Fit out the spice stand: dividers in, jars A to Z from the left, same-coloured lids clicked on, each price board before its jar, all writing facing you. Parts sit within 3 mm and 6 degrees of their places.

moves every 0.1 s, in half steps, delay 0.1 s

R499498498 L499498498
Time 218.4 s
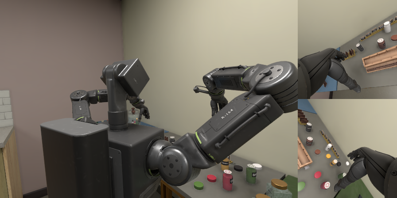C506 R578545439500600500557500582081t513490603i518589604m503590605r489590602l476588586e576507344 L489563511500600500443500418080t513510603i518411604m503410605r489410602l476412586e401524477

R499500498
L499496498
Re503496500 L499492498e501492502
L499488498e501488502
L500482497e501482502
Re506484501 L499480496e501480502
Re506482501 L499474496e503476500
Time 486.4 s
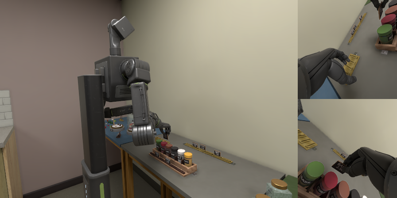C506 R523592516524596516579471554000t512534604i520543605m506545605r492534551l484529552e491558420 L496597568500600500400500493045t513490605i520432605m506432606r491466555l482467550e400556554

R408540498496500505500
R429554499496500505500
R446562499495500506500
R464566500496500508500
R478566497496500508500
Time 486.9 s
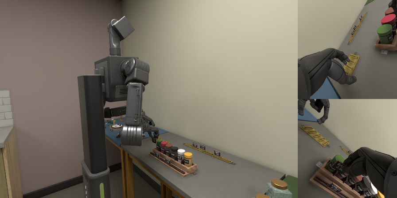C506 R505600515521597514580475554000t512534604i520543605m506545605r492534551l484529552e479558420 L496596568500600500400500493045t513490605i520432605m506432606r491466555l482467550e400556554

R489560499496500508500
R496552498495500506500
R499536498
R499522498
hold
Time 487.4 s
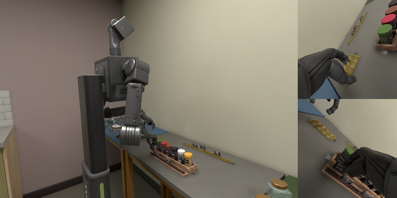C506 R502611515517598511581480555000t512534604i520543605m506545605r492534551l484529552e478559423 L496597568500600500400500493045t513490605i520432605m506432606r491466555l482467550e400556553

hold
hold
hold
R503514500502506503500
R505524504505512506500e501504514
R505528504
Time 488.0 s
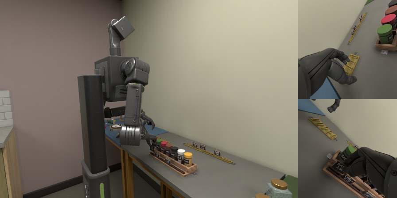C506 R502613515516598511581481555000t512534604i520543605m506545605r492534551l484529552e478559423 L496597568500600500400500493045t513490605i520432605m506432606r491466555l482467550e400556553

R504522502502508503500
R502514499
hold
hold
hold
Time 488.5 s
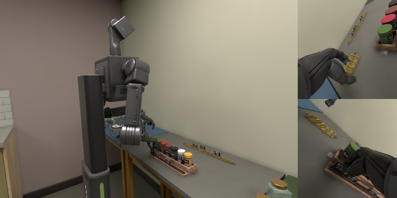C506 R503617516514598512585482550000t512534604i520543605m506545605r492534551l484529552e478559425 L496597568500600500400500493045t513490605i520432605m506432606r491466555l482467550e400556553

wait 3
R500500500
R500500500497500500500
R500504500
R500508500
R500510500
R500512500
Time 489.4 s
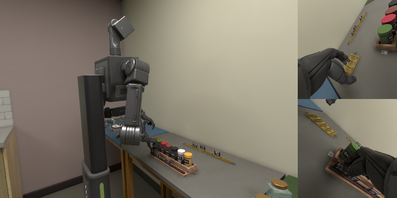C506 R503618516515598510585482550000t512534604i520543605m506545605r492534551l484529552e478560426 L496597568500600500400500493045t513490605i520432605m506432606r491466555l482467550e400556553

R500510497
R500508497
hold
hold
hold
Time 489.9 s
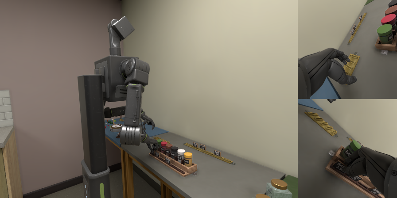C506 R503619516515598510585482550000t512534604i520543605m506545605r492534551l484529552e478560426 L496597568500600500400500493045t513490605i520432605m506432606r491466555l482467550e400556553

Rt504526486i496486493m498488493
R499502498t501510497i499495498m499496498l500499500
Rt500499500i500501500m499500500l500501500
Rt500499500i501501500m498501500l500501500
Rt500498500i500502500m500502500l500501500
R500502500t500498500i500502500m500502500l501500500
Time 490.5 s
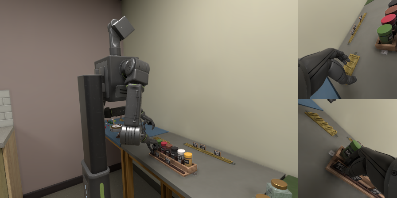C506 R503619516515598510585482550001t512532604i520545606m506546605r492534551l484529552e478560426 L496597568500600500400500493045t513490605i520432605m506432606r491466555l482467550e400556553

Rt500496500i500506500m500505500r500500501
Rt501496500r500500502l500502499
Rl499502499
Rr500500502
Rm499500500r500500502l500501500
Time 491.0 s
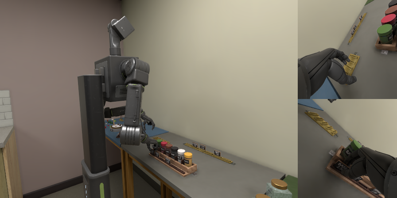C506 R503620516515598510585482550011t513527604i520551606m506551605r492534553l483530551e478560426 L496597568500600500400500493045t513490605i520432605m506432606r491466555l482467550e400556553

Rl500501500
Rr500500502
hold
hold
hold
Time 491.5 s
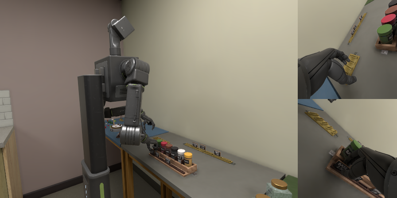C506 R503620516515598510585482550012t513527604i520552606m505551605r492534555l482532551e478560426 L496597568500600500400500493045t513490605i520432605m506432606r491466555l482467550e400556553

Rl500501499
hold
hold
hold
hold
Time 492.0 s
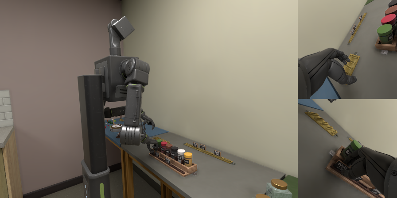C506 R503620516515598510585482550012t513527604i520552606m505551605r492534555l482533550e478560426 L496597568500600500400500493045t513490605i520432605m506432606r491466555l482467550e400556553

hold
hold
hold
hold
hold
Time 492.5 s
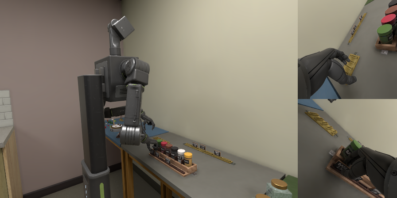C506 R503620516515598510585482550012t513527604i520552606m505551605r492534555l482533550e478560426 L496597568500600500400500493045t513490605i520432605m506432606r491466555l482467550e400556553

R498482497t500498500i499502500m500502500
R498462497
R500438497t500499500
R507420500
R526400508e514500495
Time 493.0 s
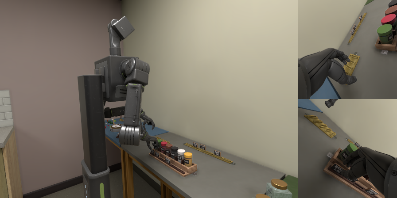C506 R503614516514598510585482550015t513525604i520553606m505553605r492534555l482533550e477559425 L496597568500600500400500493045t513490605i520432605m506432606r491466555l482467550e400556553

R549388515e510504507
R583398527499498498500e518510527
R611418536e537516542
R631452543499496498500e566516553
R642478547e585514556
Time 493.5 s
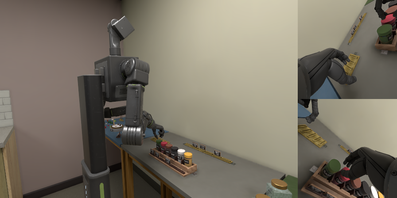C506 R516595520515598510584482551015t513525604i519554606m505553605r492534555l482533550e480560427 L496596568500600500400500493045t513490605i520432605m506432606r491466555l482467550e400556553

R648502548502496499500e594508557
R648516548502496499500e595502555
R648530548e594496557
R646538546500498497500e591490559
R644544546500498497500
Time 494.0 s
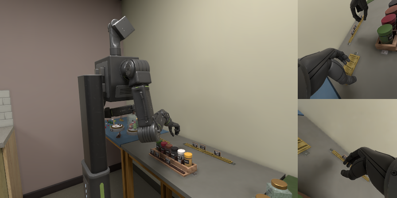C506 R545597530515598510583482553015t513525604i519554606m505553605r492534555l482533550e498562439 L496597568500600500400500493045t513490605i520432605m506432606r491466555l482467550e400556553

R642550545
R640552544502496499500e591470569
R636554542e589464573
R622552538
R600550529502498499500
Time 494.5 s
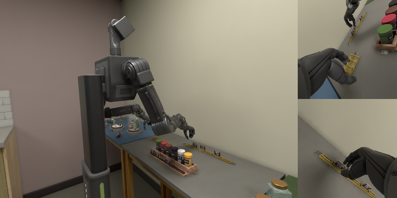C506 R572607540515598510581482555015t513525604i519554606m505553605r492534555l482533550e515558452 L496597568500600500400500493045t513490605i520432605m506432606r491466555l482467550e400556553

R565550519
R534550509
R511550501
R503546498
R499534498
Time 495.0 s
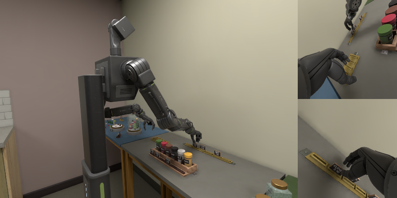C506 R583617543515598511581481556015t513525604i519554606m505553605r492534555l482533550e522553463 L496597568500600500400500493045t513490605i520432605m506432606r491466555l482467550e400556553

hold
hold
hold
hold
Rt500502500i500496500m500497500
R497500500t500504500i500494500m500495500
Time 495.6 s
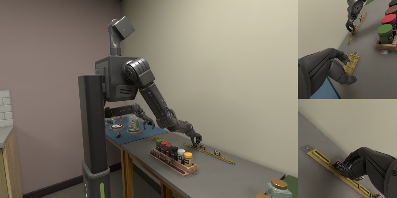C506 R583621543516598511581481556015t513525604i519553606m505553605r492534555l482533550e521553466 L496597568500600500400500493045t513490605i520432605m506432606r491466555l482467550e400556553

Rt500504500i500494500
R499500498t500504500i500493499m500495500
Rt500504500i500494499m500495500
Rt500504500i500495500m500495500
Rt500501500i500498500
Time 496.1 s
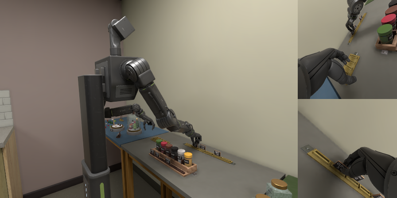C506 R583621543516598511581481556002t513530604i520545605m505546605r492534555l482533550e521553466 L496597569500600500400500493045t513490605i520432605m506432606r491466555l482467550e400556553

Rt501513495i498494497m500495497r500500499l500500499
Rt503526487i497487493m499489493r500500497l500500498
Rt505535478i496484490m499485489l501500498
Rt505533480l501500498
Rt505534480i493482490m500484490r500500498l501500498
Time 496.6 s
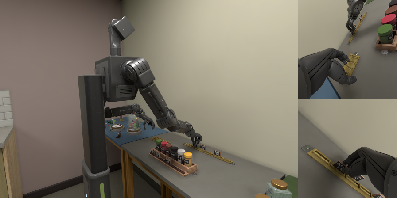C506 R583621543516598511581481556000t513533603i521543605m504544604r492534553l482533548e521553466 L496597568500600500400500493045t513490605i520432605m506432606r491466555l482467550e400556553

Rt505532481i494480490r500500498
Rr500500498l500500498
Rt504532481l502498503
Rl502498503
hold
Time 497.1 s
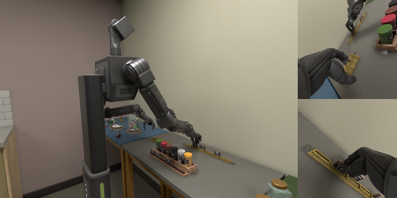C506 R583621543516598511581481556000t513534603i521544606m506544605r492534551l483531548e521553466 L496597568500600500400500493045t513490605i520432605m506432606r491466555l482467550e400556553

Rl502498503
hold
Rl501499503
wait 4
R499486498
R495474496
R479460483500500497500
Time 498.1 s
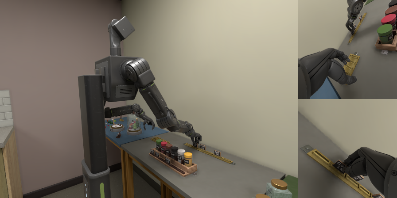C506 R583620543516598511581481556000t513534603i521544606m506544605r492534551l485529552e521553466 L496597569500600500400500493045t513490605i520432605m506432606r491466555l482467550e400556553

R456450466502500496500
R426442443e461532394
R402436424504500495500e447532375
R385434412504500495500e435526366
R377434405505500494500e428516366
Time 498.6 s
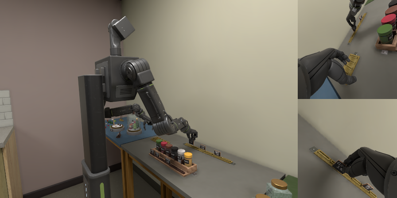C506 R572610535518598512580478555000t513534603i521544606m506544605r492534551l485529552e516557451 L496597568500600500400500493045t513490605i520432605m506432606r491466555l482467550e400556553

R376434404505500494500
R374436405
R378442407504500495500
R381448410
R385458412502500496500e423472400
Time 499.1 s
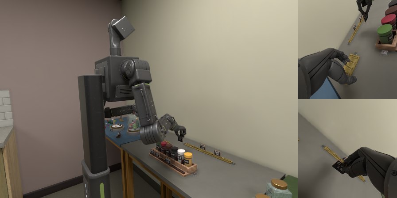C506 R549598517522596515579473555000t513534603i521544606m506544605r492534551l485529552e501559426 L496597568500600500400500493045t513490605i520432605m506432606r491466555l482467550e400556553

R389470414e427464405
R395484419e429460414
R403500426e432458424
R415518434500500503500
R425536444496500505500
